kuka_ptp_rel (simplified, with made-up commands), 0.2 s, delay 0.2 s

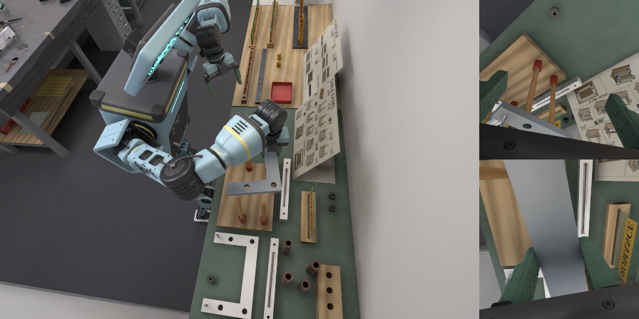R joints 130 31 -103 85 -69 93 -51, 516 -177 307, 0 0 -100, 98 22 0, 45. L joints 150 34 -96 126 -59 76 -140, 312 74 372, 20 -16 -97, 76 65 5, 110. Torso joints 487. Base. Camera 563 -671 1084, -17 50 -85, 98 17 -9

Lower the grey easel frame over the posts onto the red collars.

R: PTP_REL {A1 0.12, A2 0.31, A3 0.04, A4 0.50, A5 0.01, A6 -0.02, A7 0.20}
R: GRIP(34.7)
L: PTP_REL {A1 0.09, A2 -0.10, A3 0.07, A4 0.05, A5 0.06, A6 -0.01, A7 0.15}
SET_base({forward -3.4, left 0.7, turn_left -3.20})
